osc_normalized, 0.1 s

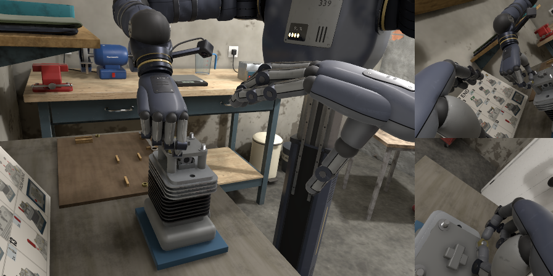R 546 -26 1056, -1 0 -100, 47 88 0, 1, tips 18 35 105, 19 59 108, 6 44 63, -10 41 57, -21 41 52. L 594 196 1166, 3 -65 -76, -4 76 -65, 96, tips 15 12 123, 21 -106 124, 4 -107 125, -13 -107 121, -28 -103 103. Base. Camera 895 335 1286, -72 -58 -36, -65 76 7

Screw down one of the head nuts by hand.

[0.000, 0.000, 0.000, -0.005, -0.002, -0.086, 1.00, 0.000, -0.016, 0.003, -0.001, 0.022, 0.009, 0.000, -0.005, 0.008, 0.000, 0.000, 0.000, -0.003, 0.000, 0.006, 0.000, 0.000, 0.000, 0.000, 0.000, 0.000, -1.00, 0.000, 0.000, 0.000, 0.000, 0.000, 0.000, 0.000, 0.000, 0.000, 0.000, 0.000, 0.000, 0.000, 0.000, 0.000, 0.000, 0.000, 0.000]
